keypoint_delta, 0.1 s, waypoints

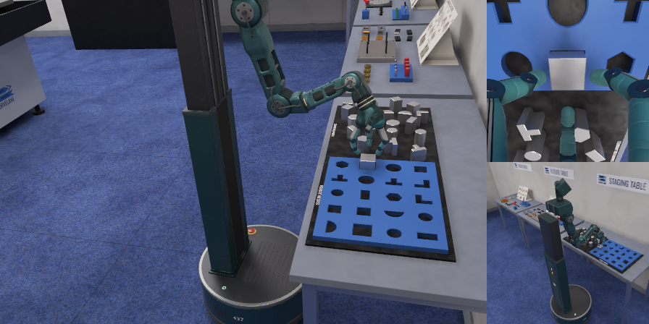R 360 796 1351, 0 100 0, -69 1 72, 58, tips 0 -38 152, 34 19 152, -31 18 152. Base. Camera 1708, -5 51 86, 100 10 0

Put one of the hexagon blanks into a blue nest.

R510492591507500492491499507t500496500i503502500m493504501 B500500500
